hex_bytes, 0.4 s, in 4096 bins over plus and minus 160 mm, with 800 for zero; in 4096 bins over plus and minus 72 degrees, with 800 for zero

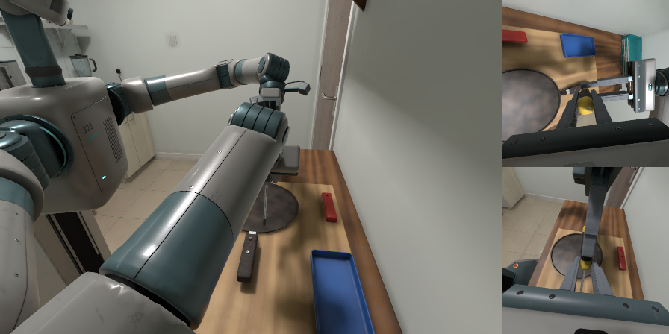R 32 299 481, 10 71 70, 99 0 -14, 26. L 37 272 508, -9 74 -66, -11 -67 -74, 29. Base. Camera 505, -1 49 87, 100 2 0

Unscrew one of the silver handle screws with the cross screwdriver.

8007F98077F280C803970800802805800800800FFB800800800
